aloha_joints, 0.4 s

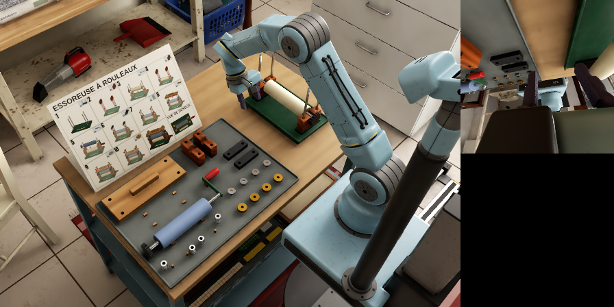R joints -2 41 -3 92 -21 81 -24, 549 0 120, -36 0 -93, -1 -100 0, 54. Torso joints 497. Base. Camera -168 756 1168, 45 -43 -78, -69 -72 0
[-0.032, 0.711, -0.052, 1.606, -0.369, 1.413, -0.421, 0.76, 0.497, 0.000, 0.000, 0.000]

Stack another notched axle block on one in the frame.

[-0.154, 0.852, -0.012, 1.388, -0.401, 1.610, -0.370, 0.47, 0.497, 0.000, 0.000, 0.000]
